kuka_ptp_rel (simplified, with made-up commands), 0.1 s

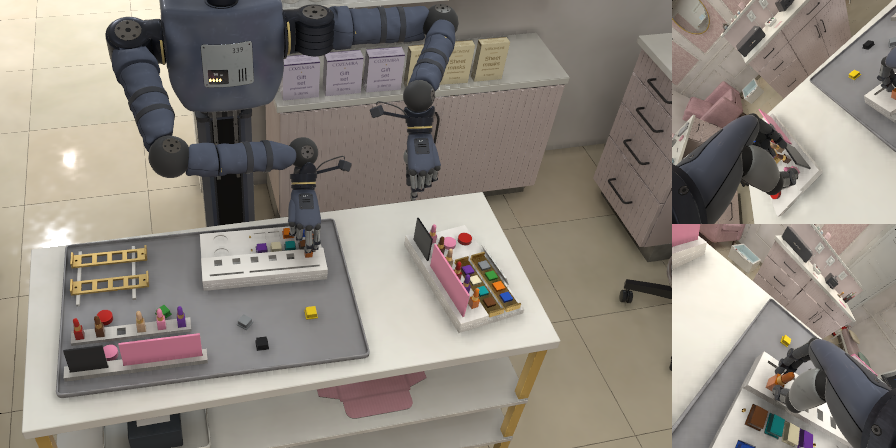R joints 72 -7 -99 87 -148 94 -78, 484 139 78, 9 -6 -99, 99 -8 9, 13, tips 15 33 124, 24 61 125, 7 62 125, -10 42 56, -22 42 51. L joints 89 92 -92 122 70 -54 31, 460 391 197, 1 0 -100, -100 10 -1, 21, tips 15 -22 124, 15 -72 125, 6 -44 74, -10 -40 66, -21 -39 60. Torso joints 758. Base. Camera 1764 -155 1468, -68 19 -71, 22 97 5

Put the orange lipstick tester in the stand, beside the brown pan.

R: PTP_REL {A1 -0.46, A2 0.69, A3 0.30, A4 0.03, A5 0.16, A6 -1.22, A7 0.16}
R: GRIP(0.3)
L: PTP_REL {A1 -0.02, A2 0.15, A3 -0.03, A4 -0.04, A5 0.11, A6 0.14, A7 -0.18}
L: GRIP(21.0)
